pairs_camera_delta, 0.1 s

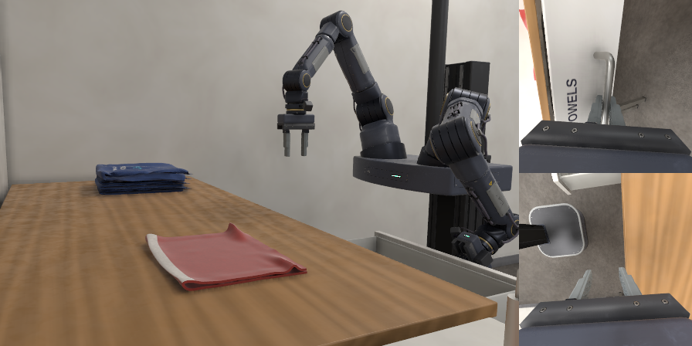R 115 -65 1422, 0 99 12, -91 4 -40, 49. L 465 265 1105, -75 60 -27, 51 79 34, 12. Base. Camera 1086, 1 -99 -12

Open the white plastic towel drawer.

R: position x=+0 y=+0 z=+0 | L: position x=+7 y=+0 z=+0 rotation rx=-0.5 ry=-0.4 rz=-0.6 grip=-12 | base forward=+0 left=+0 turn_left=+0.0
